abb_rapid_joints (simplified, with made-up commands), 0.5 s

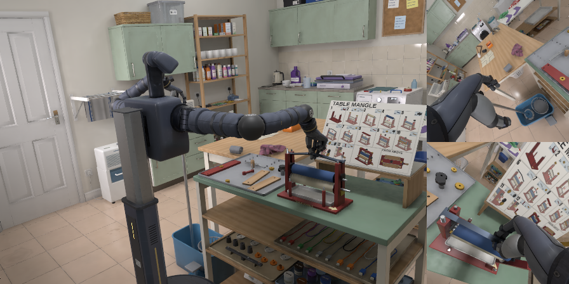R joints 77 95 -78 96 88 -60 6, 450 -556 209, -15 0 -99, 99 -6 -15, 0, tips 16 43 123, 23 52 125, 6 50 123, -10 43 56, -22 42 51. L joints 76 83 -38 128 86 -94 42, 411 345 388, 0 1 -100, -100 0 0, 75, tips 15 -2 125, 24 -92 125, 6 -92 126, -10 -40 66, -21 -40 59. Torso joints 778. Base. Camera -815 -1355 701, 63 73 -26, 74 -67 -8
T_ROB_R: MoveAbsJ [76.7,94.6,-77.9,96.3,87.9,-60.4,5.9], v10, fine, tool0;
T_ROB_R: g_MoveTo 0.0;
T_ROB_R: Set_thumb [15.6,42.6,123.1];
T_ROB_R: Set_index [22.8,51.8,124.7];
T_ROB_R: Set_middle [5.8,49.8,122.7];
T_ROB_R: Set_ring [-10.4,42.7,55.8];
T_ROB_R: Set_little [-22.1,41.5,50.7];
T_ROB_L: MoveAbsJ [75.7,83.1,-37.9,127.8,86.2,-94.2,41.7], v10, fine, tool0;
T_ROB_L: g_MoveTo 75.2;
T_ROB_L: Set_thumb [15.4,-1.8,124.6];
T_ROB_L: Set_index [23.8,-91.9,125.3];
T_ROB_L: Set_middle [6.2,-92.1,125.6];
T_ROB_L: Set_ring [-10.0,-40.2,66.3];
T_ROB_L: Set_little [-21.0,-39.6,59.4];
Set_torso [777.7];
Set_base [0.0,0.0,0.0];

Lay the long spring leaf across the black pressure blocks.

T_ROB_R: MoveAbsJ [76.5,95.4,-78.0,97.1,88.1,-60.0,5.9], v10, fine, tool0;
T_ROB_R: Set_thumb [17.6,54.8,118.1];
T_ROB_R: Set_index [20.8,41.6,120.6];
T_ROB_R: Set_middle [5.5,48.1,121.7];
T_ROB_R: Set_ring [-10.6,42.9,55.7];
T_ROB_R: Set_little [-21.7,41.5,50.6];
T_ROB_L: MoveAbsJ [75.7,83.2,-37.9,127.9,86.2,-94.2,41.6], v10, fine, tool0;
T_ROB_L: g_MoveTo 75.4;
T_ROB_L: Set_thumb [15.4,-1.7,124.6];
T_ROB_L: Set_index [23.8,-91.9,125.2];
T_ROB_L: Set_middle [6.2,-92.2,125.6];
T_ROB_L: Set_ring [-10.0,-40.3,66.0];
T_ROB_L: Set_little [-21.4,-39.5,58.7];
